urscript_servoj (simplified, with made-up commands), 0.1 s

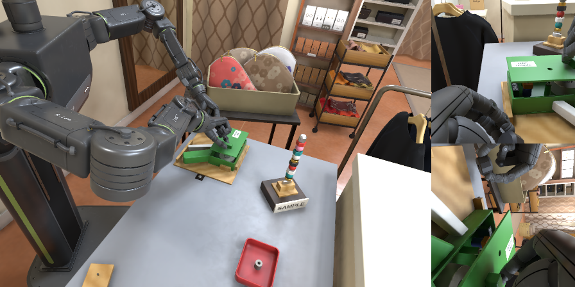R joints 92 37 -107 117 27 -54 30, 546 -50 78, 61 -25 -75, 42 91 4, 1, tips 13 31 104, 13 51 105, 6 38 53, -8 36 47, -18 35 43. L joints 99 54 -125 114 47 -15 95, 497 103 39, -11 -61 -78, -98 17 1, 18, tips 12 -24 104, 20 -56 105, 5 -55 105, -8 -36 47, -18 -35 43. Torso joints 657. Base. Camera 439 -676 585, 9 77 -63, 100 -6 8
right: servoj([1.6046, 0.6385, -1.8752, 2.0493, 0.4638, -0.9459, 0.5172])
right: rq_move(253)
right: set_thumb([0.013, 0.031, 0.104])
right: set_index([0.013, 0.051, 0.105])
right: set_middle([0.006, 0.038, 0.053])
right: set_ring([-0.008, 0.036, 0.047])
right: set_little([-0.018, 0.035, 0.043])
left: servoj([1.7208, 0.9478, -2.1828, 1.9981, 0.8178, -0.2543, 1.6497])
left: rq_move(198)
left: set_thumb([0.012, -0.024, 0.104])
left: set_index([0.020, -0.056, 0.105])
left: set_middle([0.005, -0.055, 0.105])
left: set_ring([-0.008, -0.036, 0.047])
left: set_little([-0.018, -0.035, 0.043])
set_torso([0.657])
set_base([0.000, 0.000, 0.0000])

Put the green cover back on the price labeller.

right: servoj([1.6002, 0.6400, -1.8764, 2.0506, 0.4571, -0.9460, 0.5196])
right: rq_move(255)
right: set_thumb([0.015, 0.043, 0.100])
right: set_index([0.015, 0.039, 0.101])
left: rq_move(245)
left: set_thumb([0.013, -0.035, 0.101])
left: set_index([0.019, -0.048, 0.103])
left: set_middle([0.005, -0.051, 0.104])
left: set_little([-0.018, -0.034, 0.043])
set_base([0.000, 0.000, -0.0001])
